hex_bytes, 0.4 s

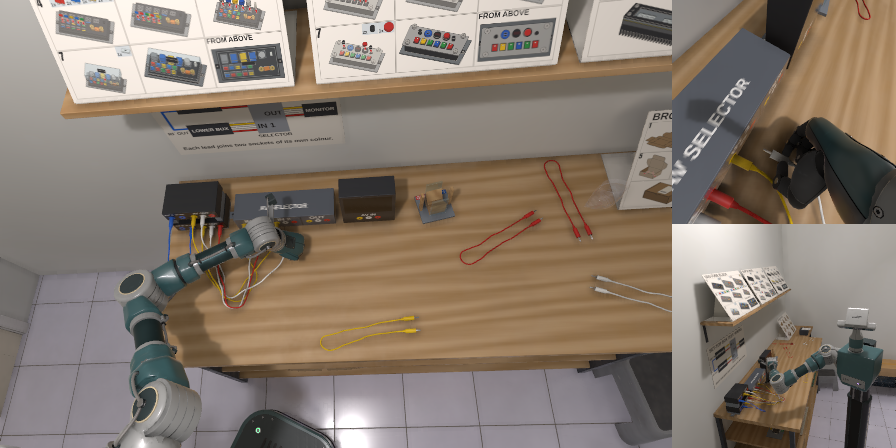R -277 1254 516, -43 88 22, 90 44 1, 1, tips 18 35 106, 19 56 108, 6 45 63, -10 43 56, -22 42 51. Base. Camera 1276, -9 91 42, 100 10 0

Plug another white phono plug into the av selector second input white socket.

8DA81284D800800800FFF80080080080580F80C800800800800800800800800800800800800
